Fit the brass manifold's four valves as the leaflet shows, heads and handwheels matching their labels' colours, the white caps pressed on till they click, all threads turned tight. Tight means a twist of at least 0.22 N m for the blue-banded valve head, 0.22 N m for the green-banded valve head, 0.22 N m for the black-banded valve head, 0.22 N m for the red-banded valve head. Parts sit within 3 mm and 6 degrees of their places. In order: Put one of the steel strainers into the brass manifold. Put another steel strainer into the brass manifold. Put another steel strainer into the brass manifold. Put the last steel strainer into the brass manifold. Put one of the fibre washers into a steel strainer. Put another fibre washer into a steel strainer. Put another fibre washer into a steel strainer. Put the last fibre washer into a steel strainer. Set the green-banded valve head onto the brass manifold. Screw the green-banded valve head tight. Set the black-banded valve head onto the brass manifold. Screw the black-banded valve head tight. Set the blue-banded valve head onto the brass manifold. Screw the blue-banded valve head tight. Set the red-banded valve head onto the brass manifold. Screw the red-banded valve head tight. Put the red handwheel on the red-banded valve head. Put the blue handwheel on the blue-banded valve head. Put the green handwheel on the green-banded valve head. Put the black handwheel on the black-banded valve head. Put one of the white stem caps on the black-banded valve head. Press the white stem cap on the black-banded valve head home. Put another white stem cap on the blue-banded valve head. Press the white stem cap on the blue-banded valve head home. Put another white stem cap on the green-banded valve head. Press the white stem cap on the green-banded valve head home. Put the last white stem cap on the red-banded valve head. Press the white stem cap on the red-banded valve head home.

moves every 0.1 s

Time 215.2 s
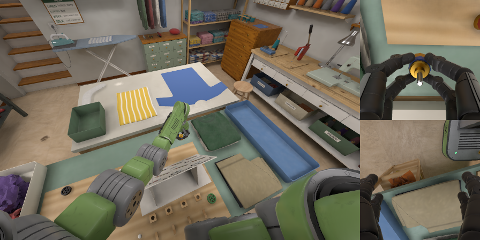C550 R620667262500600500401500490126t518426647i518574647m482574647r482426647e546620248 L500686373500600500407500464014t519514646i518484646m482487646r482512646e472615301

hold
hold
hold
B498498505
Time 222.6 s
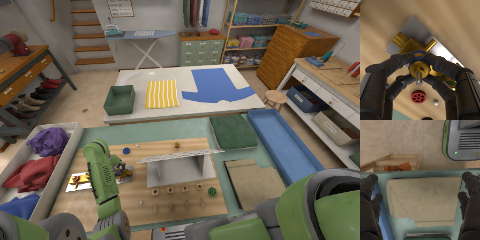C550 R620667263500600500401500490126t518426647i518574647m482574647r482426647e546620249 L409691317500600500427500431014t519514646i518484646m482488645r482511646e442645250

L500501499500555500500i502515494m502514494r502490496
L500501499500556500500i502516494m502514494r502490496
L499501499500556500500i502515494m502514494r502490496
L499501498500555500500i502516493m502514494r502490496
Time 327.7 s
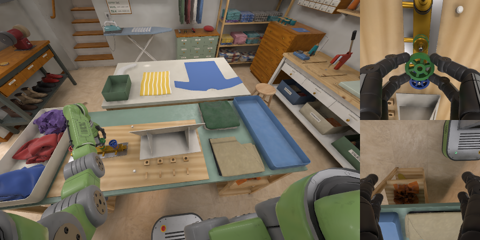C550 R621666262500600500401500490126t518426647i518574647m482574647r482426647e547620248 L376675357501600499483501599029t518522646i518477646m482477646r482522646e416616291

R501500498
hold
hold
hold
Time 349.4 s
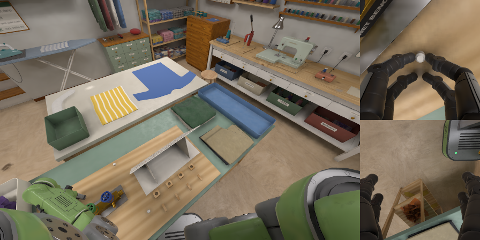C550 R620666263500600500401500490126t518426647i518574647m482574647r482426647e547620249 L362706281500600500400500508014t518515647i518485647m482489647r482511647e431645247

Lm500505500r500493499
Lt500498499i500503499m500502499r500498499
Lt500494498i500507497m500505497r500495497
Lt500490497i500512496m500510495r500490495
Lt500491497i500512496
hold
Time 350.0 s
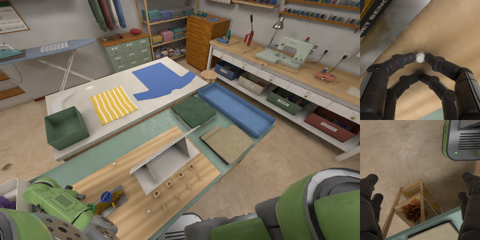C550 R620666263500600500401500490126t518426647i518574647m482574647r482426647e547620249 L362707281500600500400500508011t518513646i518486647m482494646r482505646e431645247

Lt500493497r500492496
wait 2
L500495500
L500488499
L500483499
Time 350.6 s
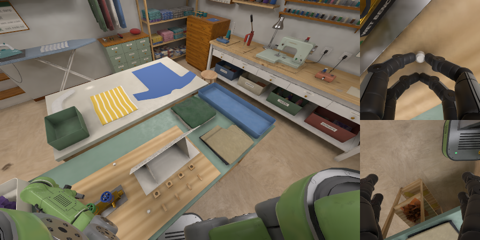C550 R621666263500600500401500490126t518426647i518574647m482574647r482426647e547620249 L362703281500600500400500508011t518513646i518486647m482494646r482505645e431644247

L501479498
L503469496
L506460493
L512459486
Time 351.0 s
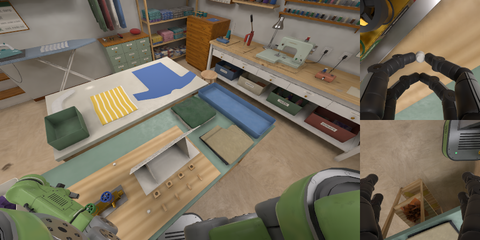C550 R621666263500600500401500490126t518426647i518574647m482574647r482426647e547620249 L364689279499600500400499508011t518513646i518486647m482494646r482505645e432643246

L518462479
L523469474
L525477472
L522485476
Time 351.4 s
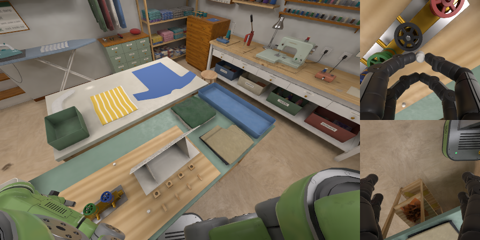C550 R620666263500600500401500490126t518426647i518574647m482574647r482426647e547620249 L373676268499600501400499508011t518513646i518486647m482494646r482505645e440640242

L517491483
L509497491
hold
hold
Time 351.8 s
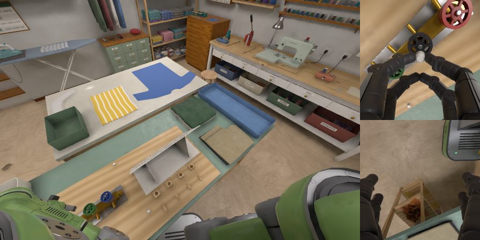C550 R620666263500600500401500490126t518426647i518574647m482574647r482426647e547620249 L377675265500600500400500508011t518513646i518486647m482494646r482505645e444639240

L500500500
Le502487499
hold
hold
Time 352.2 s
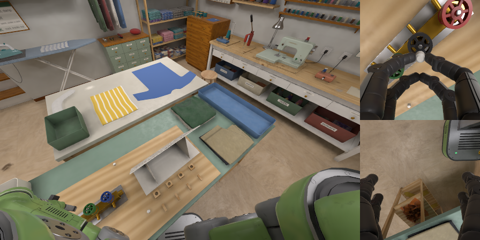C550 R620666263500600500401500490126t518426647i518574647m482574647r482426647e547620249 L377675265500600500400500508011t518513646i518486647m482494646r482505645e444639240

L500502495t500491496i500514494m500511495r500490495
L499506492t500487495i500520491m500516492r500484492
L499508494t500487494m500517491r500483491
L500508497t500486494i500521490e502501499
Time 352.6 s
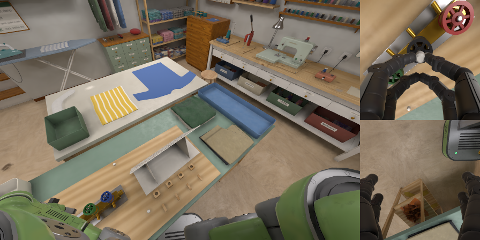C550 R620666263500600500401500490126t518426647i518574647m482574647r482426647e547620249 L377678263500600500400500508010t518513646i518487646m482494645r482505645e445640240

L500508499e502501499
L500508500e502501499
hold
hold
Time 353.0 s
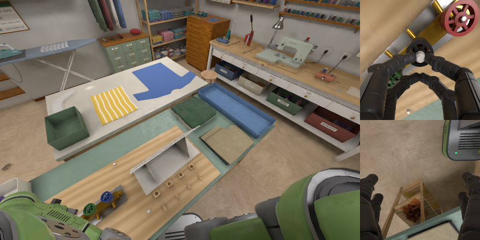C550 R620666263500600500401500490126t518426647i518574647m482574647r482426647e547620249 L376680263500600500400500508010t518513646i518487646m482494645r482505645e446640239

hold
Lt500493497i500510496m500509496r500491496
L500501500t500501500i500501500m500501500r500499500
Li500499500m500499500r500501500
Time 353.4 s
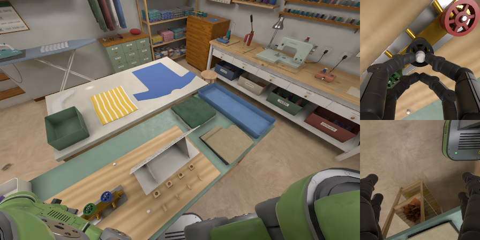C550 R620666263500600500401500490126t518426647i518574647m482574647r482426647e547620249 L377681263500600500400500508013t518514647i518486647m482493646r482506646e446640239

Lt500501500i500499500m500499500r500502500
Lt500502500i500498500m500498500
Lt500503500i500498500m500498500r500502500
Lt500503500i500497500m500497500r500503500
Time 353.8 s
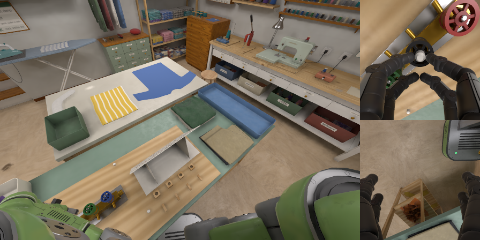C550 R620666263500600500401500490126t518426647i518574647m482574647r482426647e547620249 L376681263500600500400500508018t518517647i518483647m482491646r482508646e446640239

Lt500501500i500499500m500494500r500507500
L501500499t500499500m500493501r500507501
Li500501500r500506501
L500498499
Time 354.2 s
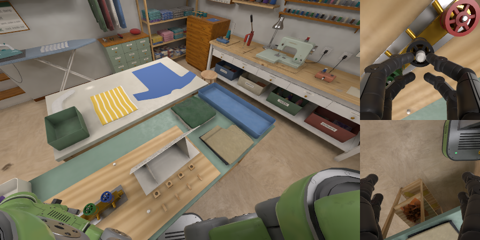C550 R620666263500600500401500490126t518426647i518574647m482574647r482426647e547620249 L377680263500600500400500508018t518517647i518483647m482484647r482515647e446640239

L500496500r500502500
L500496500m500499500
L500497500r500501500
hold
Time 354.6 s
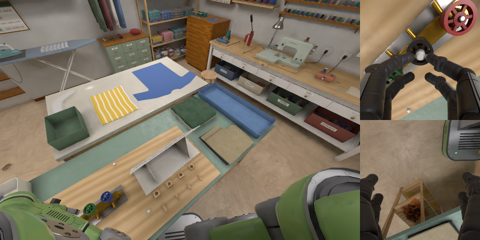C550 R620666263500600500401500490126t518426647i518574647m482574647r482426647e547620249 L377679263500600500400500508018t518517647i518483647m482483647r482516647e446640239

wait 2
Lt500495500i500505500m500506500r500495500
hold
Lt500495500i500505500r500495500
Lt500495498i500508497m500507497r500493497
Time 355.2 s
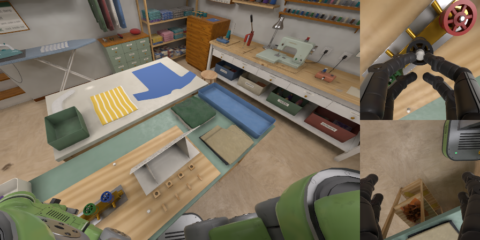C550 R620666263500600500401500490126t518426647i518574647m482574647r482426647e547620249 L377679263500600500400500508010t518513647i518487647m482488647r482512647e446640239

Lt500494497i500509496m500508496r500493497
Lt500493497i500510496m500508497r500492497
Lt500495499i500507498r500495499
L500501499t500497499
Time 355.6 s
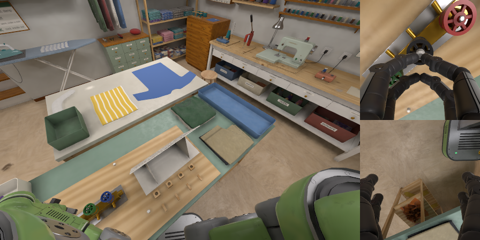C550 R620666263500600500401500490126t518426647i518574647m482574647r482426647e547620249 L376679263500600500400500508001t518508645i518490646m482494645r482507645e446640239

L500504499t500497499i500507497r500496498
L500507500t500498500i500506498m500503499r500497499
L500510500t500500501i500504498m500501499r500499499
L500512499t500501501i500503499m500499500r500501500
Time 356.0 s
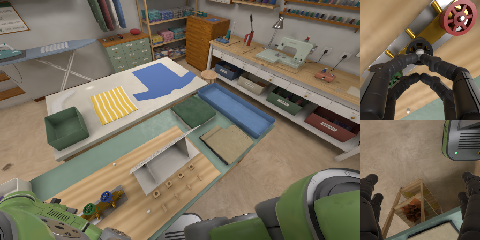C550 R620666263500600500401500490126t518426647i518574647m482574647r482426647e546620249 L376679263499600500400499508001t518507645i518489646m482494645r482507645e445640240

L501513499t500502501i500503499
L501513499i500503500r500501500
L500509499t500499501i500506499m500503499r500497499
L500501499t500498500i500508498m500505498r500495498
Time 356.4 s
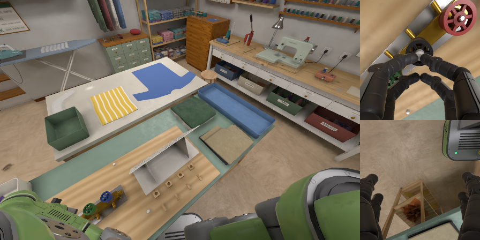C550 R620666263500600500401500490126t518426647i518574647m482574647r482426647e545620249 L375680263498600499400498508002t518507644i518489645m482493645r482508645e445640240

L501498499
hold
L500500499
Lt500499500i500506498m500503499r500497499
